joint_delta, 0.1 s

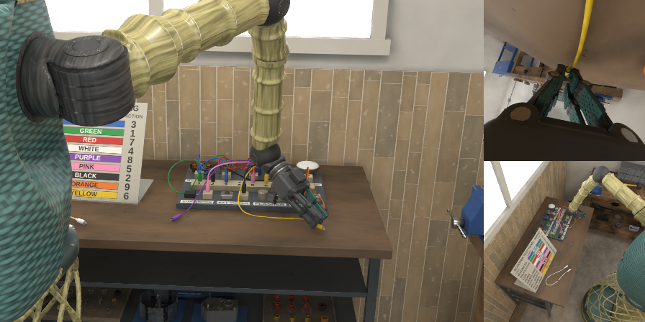R joints 106 25 5 87 -74 -71 -16, 629 -586 43, -46 -68 -56, 83 -56 0, 10. Torso joints 843. Base. Camera -932 -658 775, 92 16 -35, 18 -98 2

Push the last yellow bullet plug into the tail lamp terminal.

R558511487555469533551490 B500500500
